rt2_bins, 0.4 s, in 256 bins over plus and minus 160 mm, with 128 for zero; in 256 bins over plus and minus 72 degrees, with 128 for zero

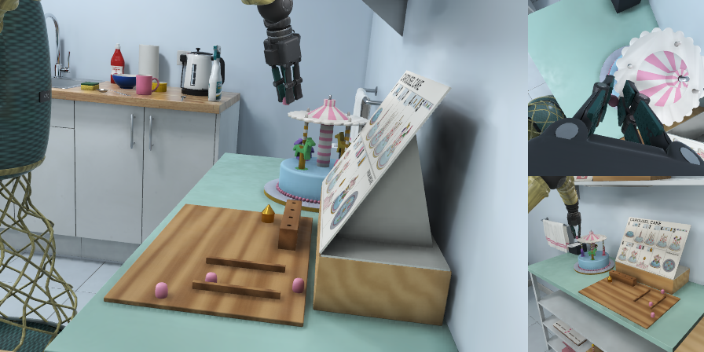R 848 14 1101, 24 23 -94, 70 -71 0, 18. Base. Camera 852 -1409 1244, -4 97 -25, 100 6 8

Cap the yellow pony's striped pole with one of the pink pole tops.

0 174 179 133 128 128 129 255 128 128 128
